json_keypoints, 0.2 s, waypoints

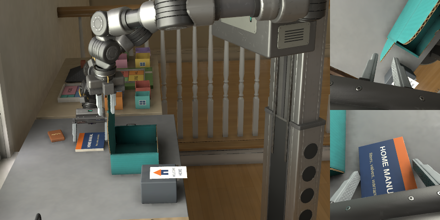R 551 -368 17, 26 64 -72, 93 -37 0, 110. L 578 -56 248, -1 -14 -99, -100 8 0, 30. Base. Camera 1052 1465 863, -38 -85 -36, -91 42 -3
{"right": {"points": [520.4, -444.6, 104.0, 491.1, -343.5, 17.2, 611.7, -392.0, 17.3]}, "left": {"points": [579.1, -39.1, 366.9, 552.9, -54.2, 248.1, 602.7, -58.4, 248.2]}, "base": [0.0, 0.0, 0.000]}

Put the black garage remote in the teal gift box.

{"right": {"points": [519.7, -445.3, 104.1, 490.7, -344.3, 17.1, 611.2, -393.0, 17.5]}, "left": {"points": [578.6, -40.1, 367.3, 552.5, -55.1, 248.4, 602.3, -59.3, 248.5]}, "base": [-0.1, 0.0, -0.001]}
